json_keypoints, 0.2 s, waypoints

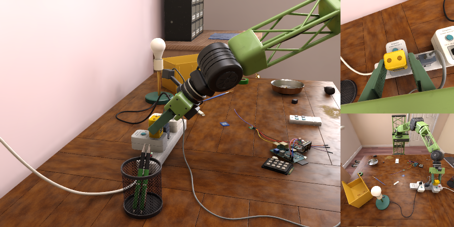R 1268 313 94, 69 -4 -72, -5 -100 0, 47. Base. Camera 1015 1091 453, 24 -90 -37, -97 -26 -2
{"arm": {"points": [1184.9, 317.7, 180.7, 1269.9, 346.7, 94.4, 1266.5, 280.0, 94.4]}, "base": [0.0, 0.0, 0.000]}

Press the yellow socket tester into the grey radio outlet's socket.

{"arm": {"points": [1182.3, 318.4, 186.3, 1267.1, 346.9, 99.6, 1263.1, 280.3, 99.5]}, "base": [-0.1, -0.5, 0.000]}
